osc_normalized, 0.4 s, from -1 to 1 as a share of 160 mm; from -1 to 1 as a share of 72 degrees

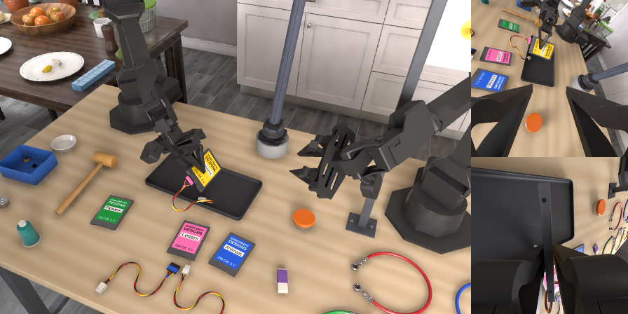R 267 -85 886, 1 58 -81, 3 81 58, 6. L 267 172 1022, -22 -75 -62, -93 -2 37, 43. Camera 852 340 1561, -66 -36 -66, -48 88 0

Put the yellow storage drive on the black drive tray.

[-0.161, -0.028, -0.114, -0.003, -0.011, 0.012, 0.94, 0.000, 0.000, 0.000, 0.000, 0.000, 0.000, -0.30]
